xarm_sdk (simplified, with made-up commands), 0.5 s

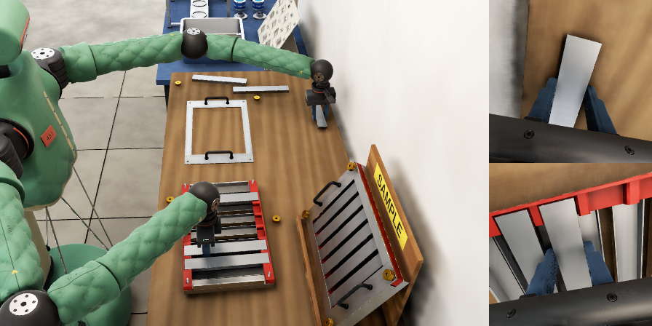R 655 -331 36, 0 0 -100, -11 99 0, 35. L 1069 360 17, 10 1 -100, -99 -7 -10, 36. Base. Camera 746 -1233 1154, 1 75 -66, 100 0 2
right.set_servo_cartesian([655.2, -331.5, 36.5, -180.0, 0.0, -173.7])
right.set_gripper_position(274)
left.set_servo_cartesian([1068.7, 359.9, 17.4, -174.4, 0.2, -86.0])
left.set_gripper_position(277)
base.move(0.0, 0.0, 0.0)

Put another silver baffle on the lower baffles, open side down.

right.set_servo_cartesian([654.9, -331.8, 39.4, -180.0, 0.0, -173.7])
right.set_gripper_position(390)
left.set_servo_cartesian([1068.4, 358.8, 20.7, -174.4, -0.2, -86.5])
left.set_gripper_position(212)
base.move(0.1, 0.0, 0.0)
